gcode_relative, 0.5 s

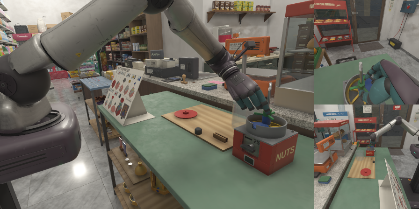R 668 -200 180, 45 -34 -83, -60 -80 1, 19, tips 15 23 124, 15 71 125, 6 43 73, -10 40 65, -21 39 59. Base. Camera 128 -511 391, 45 84 -31, 87 -50 -7

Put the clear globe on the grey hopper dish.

G91 G1 X33.7 Y63.8 Z32.3 A-1.7 B-3.7 C14.1 S70.5
M100 (thumb) -0.2 -29.1 -1.3
M100 (index) -0.1 28.5 -1.4
M100 (ring) 0.0 -0.1 1.1
